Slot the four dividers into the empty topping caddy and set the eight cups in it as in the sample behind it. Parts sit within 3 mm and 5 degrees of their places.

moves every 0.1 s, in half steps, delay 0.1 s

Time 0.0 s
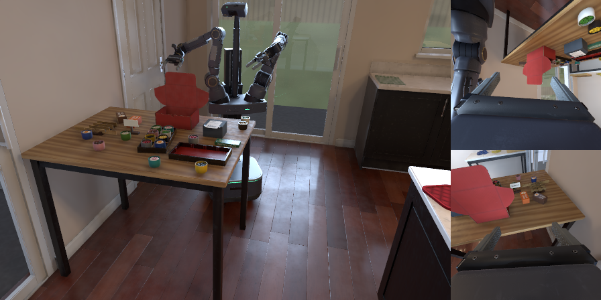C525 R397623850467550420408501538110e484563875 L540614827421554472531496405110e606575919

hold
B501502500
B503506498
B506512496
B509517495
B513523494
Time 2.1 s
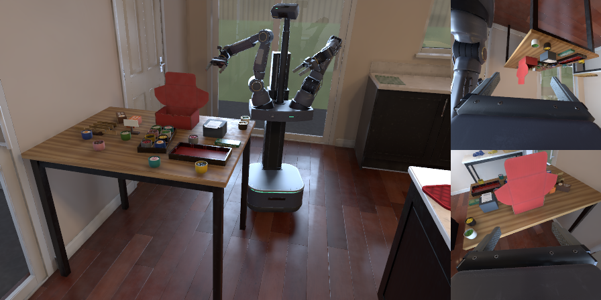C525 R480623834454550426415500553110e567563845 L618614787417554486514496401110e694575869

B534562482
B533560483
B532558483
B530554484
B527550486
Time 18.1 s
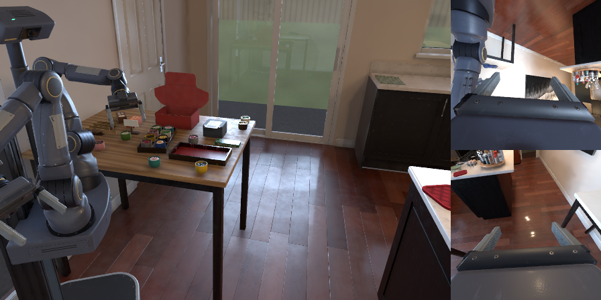C525 R398623402583550475471500404110e366563486 L407614547536554424592495540110e309575603

hold
hold
hold
L501500502
L506502508503498500500
L516510525504492502500
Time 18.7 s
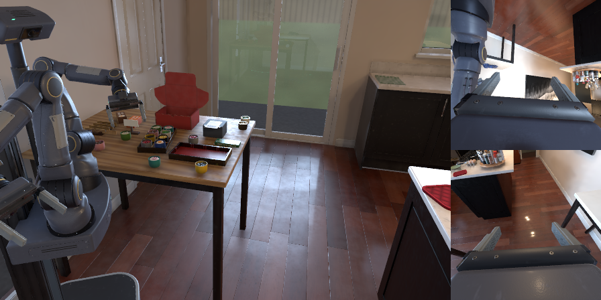C525 R399623402583550475471501404110e366563486 L408614548536555424592495540110e310575603

L527518547507488502500
L538526572511482502500
L546536596515476504500
L543546620520474507500
L538558646524470509500e528482477
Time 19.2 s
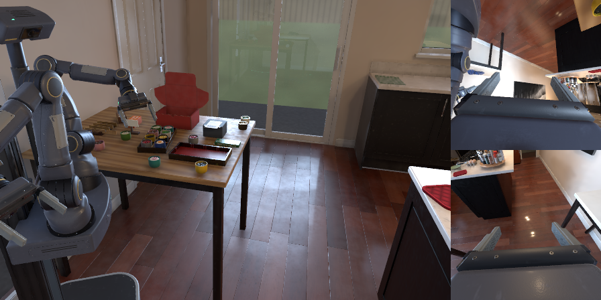C525 R399623402583550475471501404110e366563486 L417621566545563436584493553110e312573601

L524566668527466513500e532482476
L503574686530462517500e535482484
L476578697532462523500e537486490
L446582706533462528500e541488495
L412582708532464533500
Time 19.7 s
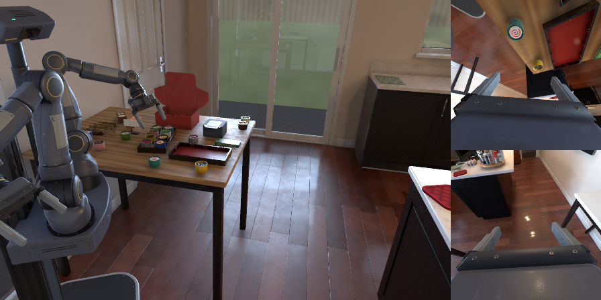C525 R399623402583550475471500404110e366563486 L418638609549581467567489573110e321569597

L378578702531464539500
L350570685529466543500
L327560662526470545500
L309548638520472547500
L303534613517474547500
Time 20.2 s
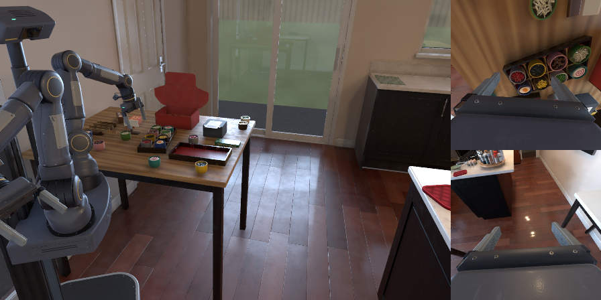C525 R399623402583550475471501404110e366563486 L378659663516599504544489589110e332567599

L305522586513478545500
L316512561509480543500e513510525
L331504540504482539500
L358498523502486533500
L388494513502490526500
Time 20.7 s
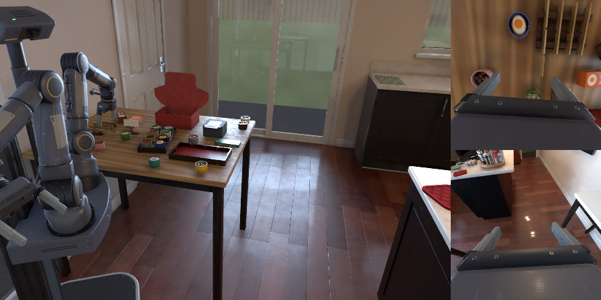C525 R399623402583550475471501404110e366563486 L330664681477597510529497596110e338570606

L420494506501492519500
L454496502499496513500
L482498499
hold
L500498500
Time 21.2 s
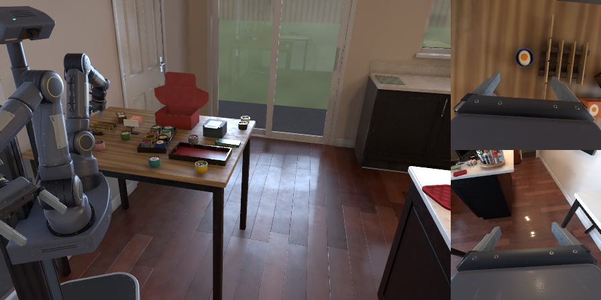C525 R399623402583550475471500404110e366563486 L315663682465593509525500597110e339571609

hold
L500498500500500500460
L499500508500500500460
L497502520500500500460
L493516538
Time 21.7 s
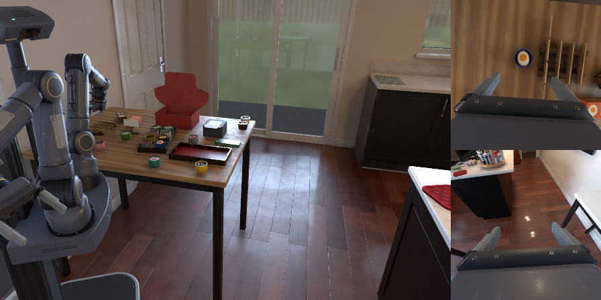C525 R399623402583550475471500404110e366563486 L315663684465593509525500597106e340571609

L490530557502500499460
L488542568502500499460
L489548565500500500460e515550568
L493546548500500500467
L495538526
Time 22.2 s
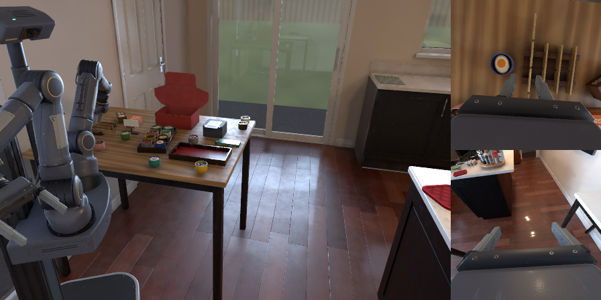C525 R399623402583550475471500404110e366563486 L312673699465593508525501597034e346581625

L497522510
hold
hold
hold
hold
hold
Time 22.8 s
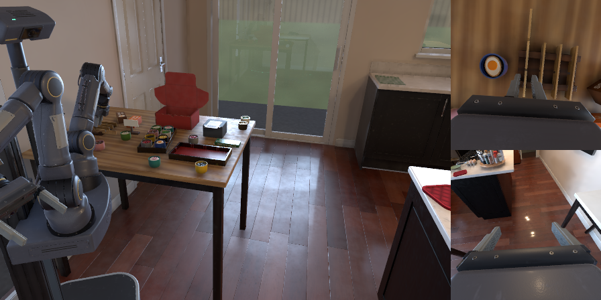C525 R399623402583550475471500404110e366563486 L311678701465593509525500597023e346585629

hold
L500496497
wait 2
L500498497
hold
L502506499
L502524499
L500536497501502502500
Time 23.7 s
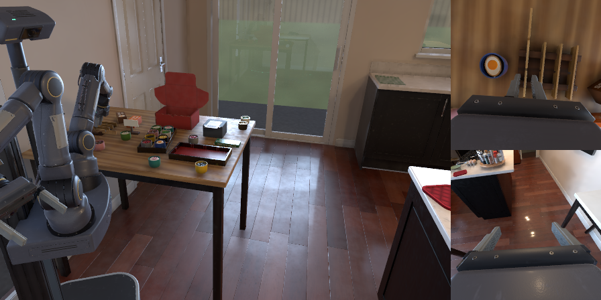C525 R399623402583550475471500404110e366563486 L312678701465593509525500597023e346585629

L499534498
L500524500500500500477
L500514497
hold
hold
